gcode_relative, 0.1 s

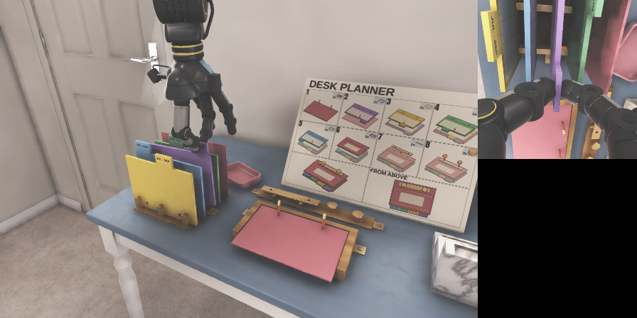R 705 -66 183, 6 1 -100, 98 19 6, 0, tips 0 -12 175, 30 94 176, 0 10 177, -30 94 176. Base. Camera 293 -522 450, 68 57 -46, 63 -77 -2

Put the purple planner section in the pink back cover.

G91 G1 X1.7 Y-5.9 Z11.4
